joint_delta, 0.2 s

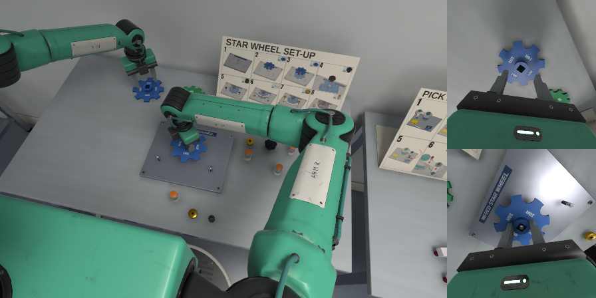R joints 71 17 -98 96 -110 80 -53, 513 2 64, 1 -1 -100, -70 -71 0, 35. L joints 80 24 -107 54 -86 67 -109, 746 237 56, 0 0 -100, 65 -76 0, 58. Torso joints 769. Base. Camera 116 -201 825, 46 10 -88, 22 -98 1

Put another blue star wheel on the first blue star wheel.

R493498497492495490496465 L490496501484500494489500 B500500500
